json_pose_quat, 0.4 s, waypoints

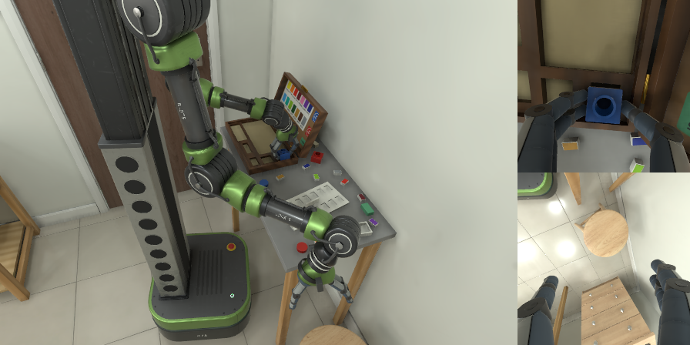R 400 -465 887, 20 -16 -97, 98 2 20, 126, tips 0 -75 146, 12 74 147, -12 74 147. L 397 194 840, -4 7 -100, 96 26 -2, 43, tips 0 30 146, 12 -30 147, -12 -29 147. Base. Camera 192 -831 1700, 7 73 -68, 100 -8 2
{"right": {"position": [0.400, -0.465, 0.887], "rotation": [0.129, 0.701, 0.701, 0.016], "gripper": 0.126, "thumb": [0.000, -0.075, 0.146], "index": [0.012, 0.074, 0.147], "middle": [-0.012, 0.074, 0.147]}, "left": {"position": [0.397, 0.194, 0.840], "rotation": [0.036, -0.607, -0.794, -0.015], "gripper": 0.043, "thumb": [0.000, 0.030, 0.146], "index": [0.012, -0.030, 0.147], "middle": [-0.012, -0.029, 0.147]}, "base": [0.000, 0.000, 0.000]}

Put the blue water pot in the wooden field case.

{"right": {"position": [0.399, -0.466, 0.888], "rotation": [0.129, 0.701, 0.701, 0.017]}, "left": {"position": [0.396, 0.194, 0.840], "gripper": 0.024, "thumb": [0.000, 0.014, 0.141], "index": [0.012, -0.019, 0.144], "middle": [-0.012, -0.017, 0.144]}}
